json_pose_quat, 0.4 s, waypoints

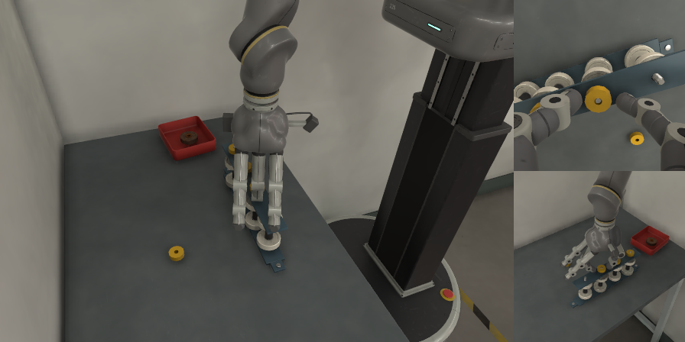R 506 102 123, 1 0 -100, 37 93 0, 37, tips 0 -31 176, 30 125 157, 0 29 178, -30 125 157. Base. Camera 725 641 629, -29 -72 -63, -94 35 2
{"arm": {"position": [0.506, 0.102, 0.123], "rotation": [0.003, 0.189, 0.982, 0.000], "gripper": 0.037, "thumb": [0.000, -0.031, 0.176], "index": [0.030, 0.125, 0.157], "middle": [0.000, 0.029, 0.178], "ring": [-0.030, 0.125, 0.157]}, "base": [0.000, 0.000, 0.000]}

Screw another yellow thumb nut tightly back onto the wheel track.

{"arm": {"position": [0.505, 0.101, 0.123], "rotation": [0.000, -0.246, 0.969, -0.002], "middle": [0.000, 0.028, 0.178], "ring": [-0.030, 0.124, 0.157]}, "base": [0.000, 0.000, 0.001]}
